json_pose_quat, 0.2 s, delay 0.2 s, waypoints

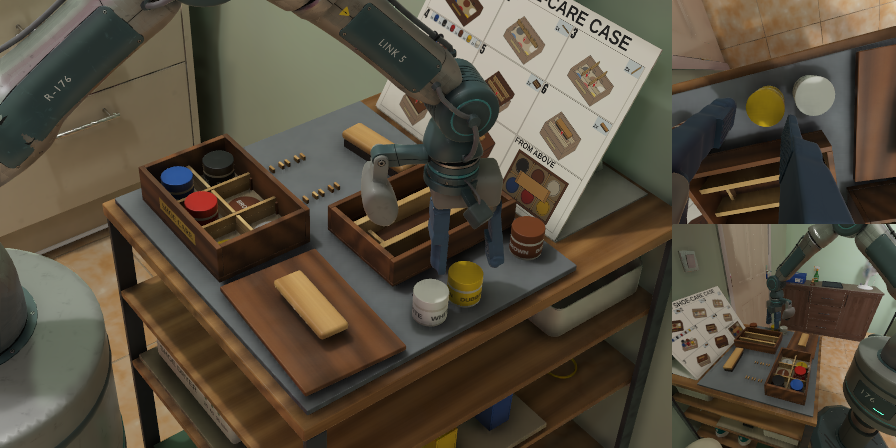R 244 -564 68, 0 0 -100, -16 99 0, 56. Base. Camera -856 -491 1035, 77 5 -64, 7 -100 0
{"arm": {"position": [0.244, -0.564, 0.068], "rotation": [0.001, -0.081, 0.997, 0.001], "gripper": 0.056}, "base": [0.000, 0.000, 0.000]}

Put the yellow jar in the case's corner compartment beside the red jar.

{"arm": {"position": [0.244, -0.566, 0.055], "rotation": [-0.001, -0.081, 0.997, -0.001]}, "base": [0.000, 0.000, 0.001]}
